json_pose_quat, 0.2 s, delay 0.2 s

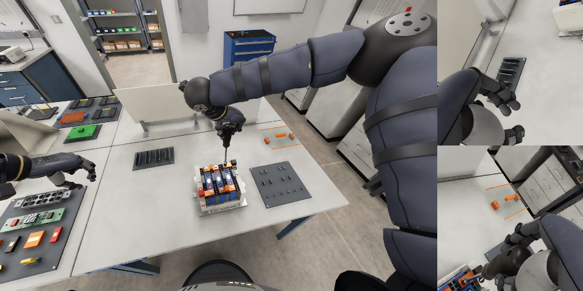R 523 -53 303, 1 0 -100, 62 -78 1, 26, tips 15 26 124, 24 67 125, 6 68 125, -10 42 56, -22 42 51. L 392 401 242, -1 0 -100, -82 57 0, 19, tips 15 -30 124, 24 -64 125, 7 -64 125, -10 -40 66, -22 -39 60. Base. Camera 129 -3 675, 67 -4 -74, -5 -100 0
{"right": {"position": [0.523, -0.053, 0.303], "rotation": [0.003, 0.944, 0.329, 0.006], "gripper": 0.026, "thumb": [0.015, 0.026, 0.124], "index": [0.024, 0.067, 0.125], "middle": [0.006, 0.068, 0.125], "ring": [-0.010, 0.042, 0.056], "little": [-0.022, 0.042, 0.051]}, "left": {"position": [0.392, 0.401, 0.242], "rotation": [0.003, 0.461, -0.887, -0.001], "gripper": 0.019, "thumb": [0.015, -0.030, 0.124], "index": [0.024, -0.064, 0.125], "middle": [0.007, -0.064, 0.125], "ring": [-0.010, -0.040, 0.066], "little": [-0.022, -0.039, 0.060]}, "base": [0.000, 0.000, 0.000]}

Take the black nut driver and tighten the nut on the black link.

{"right": {"position": [0.521, -0.053, 0.303], "rotation": [0.002, 0.997, -0.082, 0.002], "gripper": 0.011, "thumb": [0.017, 0.045, 0.119], "index": [0.023, 0.058, 0.123], "middle": [0.006, 0.059, 0.122], "ring": [-0.010, 0.042, 0.057]}, "left": {"position": [0.392, 0.400, 0.243], "middle": [0.007, -0.063, 0.125], "little": [-0.021, -0.039, 0.060]}}
